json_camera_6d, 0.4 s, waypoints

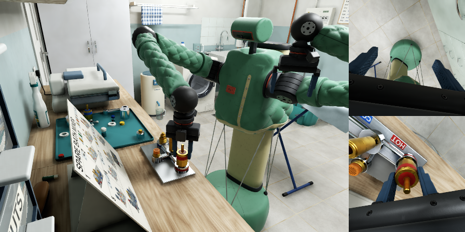R 28 137 787, -2 91 41, 97 11 -20, 41. L 410 -88 775, -2 91 41, -96 -14 26, 110. Base. Camera 1384, 2 -91 -41
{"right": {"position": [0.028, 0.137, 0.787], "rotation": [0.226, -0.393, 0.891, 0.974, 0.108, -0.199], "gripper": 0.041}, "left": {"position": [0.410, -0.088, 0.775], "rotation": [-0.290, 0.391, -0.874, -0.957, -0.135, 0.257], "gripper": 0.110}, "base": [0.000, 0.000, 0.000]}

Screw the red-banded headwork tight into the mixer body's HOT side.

{"right": {"position": [0.028, 0.136, 0.788], "rotation": [0.889, -0.170, 0.425, 0.457, 0.370, -0.809], "gripper": 0.031}, "left": {"position": [0.411, -0.087, 0.775], "rotation": [-0.290, 0.390, -0.874, -0.957, -0.134, 0.258], "gripper": 0.110}, "base": [0.000, 0.000, 0.000]}
